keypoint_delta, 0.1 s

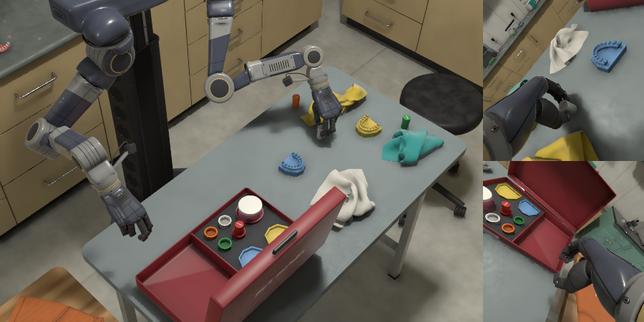R -266 1381 1016, 1 100 0, 74 0 -67, 38, tips 15 20 124, 24 74 125, 6 73 125, -10 40 66, -22 39 60. L 258 1513 1506, 0 100 0, -47 0 88, 19, tips 15 -30 124, 24 -64 125, 6 -64 125, -10 -42 56, -22 -42 51. Base. Camera 2353, 0 74 67, 100 0 0

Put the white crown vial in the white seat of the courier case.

R500500500497500503503500497t500500500m500500500r500500500l500500500 L499486499506500486492500512t501494499i499505499m500502499r500499499l500500500 B500500500
